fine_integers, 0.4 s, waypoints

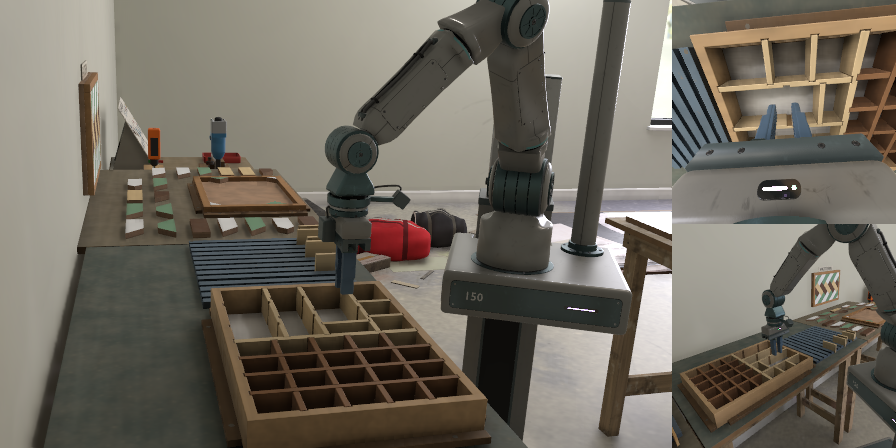R 413 -277 90, -1 0 -100, 88 47 -1, 21. Base. Camera 1538 -55 502, -94 -20 -26, -22 97 5
41264,-27684,8954,-16112,-26919,56,2103,0,0,0

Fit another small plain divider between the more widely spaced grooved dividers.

26788,-31761,9151,-16107,-26899,92,2103,0,-3,2
